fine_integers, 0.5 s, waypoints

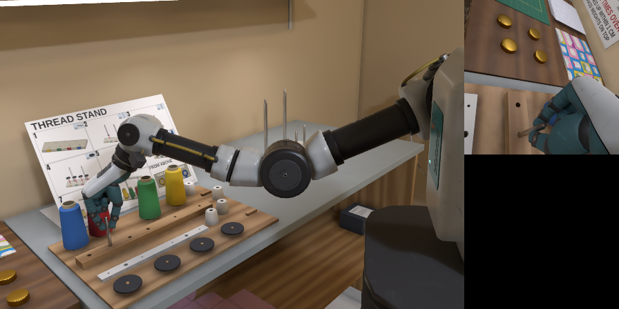R 706 -81 82, 0 0 -100, 87 50 0, 0, tips 15 36 124, 16 55 126, 6 44 67, -10 40 59, -21 40 54. Base. Camera 192 614 523, 28 -90 -34, -96 -28 -5
70596,-8101,8168,-15728,-27174,-10,0,1521,3630,12442,1632,5538,12603,642,4377,6728,-955,4009,5948,-2121,4039,5376,0,0,0

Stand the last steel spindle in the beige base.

69375,-10051,11778,-17044,-26358,-37,13,1604,4121,12311,1715,5000,12444,639,4369,6710,-1018,4124,6061,-2151,4002,5495,6,10,2
